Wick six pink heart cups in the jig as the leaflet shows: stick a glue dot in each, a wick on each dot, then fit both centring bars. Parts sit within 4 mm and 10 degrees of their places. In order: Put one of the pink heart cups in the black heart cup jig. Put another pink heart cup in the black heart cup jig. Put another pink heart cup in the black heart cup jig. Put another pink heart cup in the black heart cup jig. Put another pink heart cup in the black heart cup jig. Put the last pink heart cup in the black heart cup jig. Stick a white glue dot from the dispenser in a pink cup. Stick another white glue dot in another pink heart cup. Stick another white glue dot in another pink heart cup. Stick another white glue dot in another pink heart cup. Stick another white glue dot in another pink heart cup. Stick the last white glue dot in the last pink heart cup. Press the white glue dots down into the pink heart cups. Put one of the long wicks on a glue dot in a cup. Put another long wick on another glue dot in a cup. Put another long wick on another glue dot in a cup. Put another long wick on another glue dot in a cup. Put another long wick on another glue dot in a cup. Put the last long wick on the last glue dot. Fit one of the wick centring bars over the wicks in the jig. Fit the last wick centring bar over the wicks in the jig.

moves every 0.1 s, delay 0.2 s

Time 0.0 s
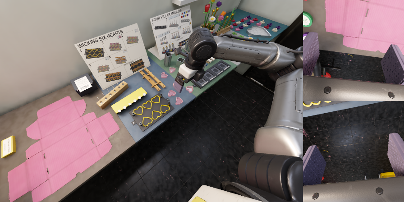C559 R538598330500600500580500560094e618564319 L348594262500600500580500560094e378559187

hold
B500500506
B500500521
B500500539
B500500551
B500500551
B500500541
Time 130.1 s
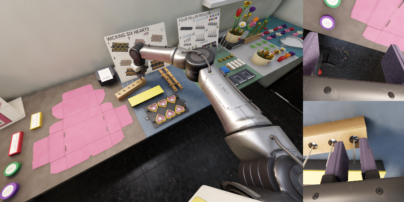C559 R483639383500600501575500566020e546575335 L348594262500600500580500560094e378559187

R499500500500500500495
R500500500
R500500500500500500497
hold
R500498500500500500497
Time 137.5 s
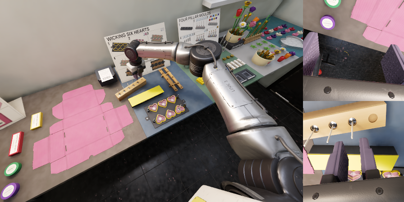C559 R478631375500600500576500565020e549569335 L348594262500600500580500560094e378559187

hold
R498506504
R496513507
R496518505
R499517502
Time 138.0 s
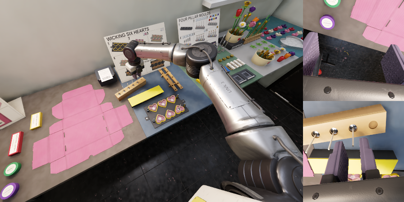C559 R476633377500600500575500566020e545570335 L348595262500600500580500560094e378559187

R500511500
hold
hold
hold
hold
R500500500500500500494
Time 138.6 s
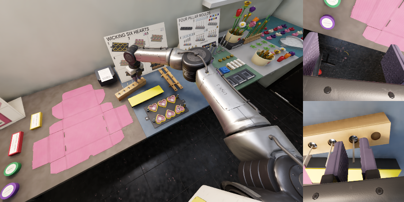C559 R476639377500600500575500566020e543574334 L348594262500600500580500560094e378559187

hold
R500500500
R500500500500500500494
R500500500500500500495
R500500500500500500496
R500500500500500500497
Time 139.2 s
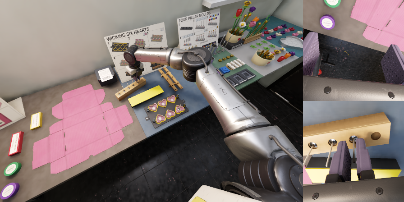C559 R476639377500600500575500566012e543574334 L348595262500600500580500560094e378559187

hold
R500498500500500500497
R501488500
R502478499
R507479496500501500504e513484502
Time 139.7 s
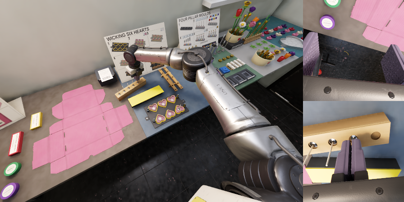C559 R476638377500600500575500566001e543574334 L348595262500600500580500560094e378559187

R515486492500502500500
R528494486500504500500
R539498480499505500500
R546500476499506500500
R548500475500506500500e556493499
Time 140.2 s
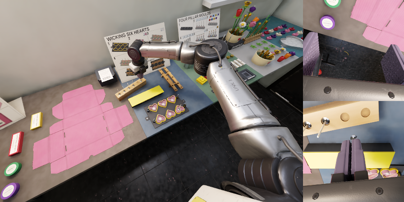C559 R484630373500600501578499563001e553568336 L348595262500600500580500560094e378559187

R548500475500506500500e555492495
R548500474499506500500e554495492
R549501474499506500500e554499489
R549501475499506499500e550502487
R547501475499506499500e549503484
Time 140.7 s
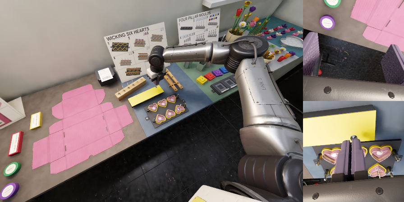C559 R507630361500600501584500555001e582564335 L348594262500600500580500560094e378559187

R544503477499505500500e546503482
R535510482500504500500
R524517488500503500500
R513523493
R505523497
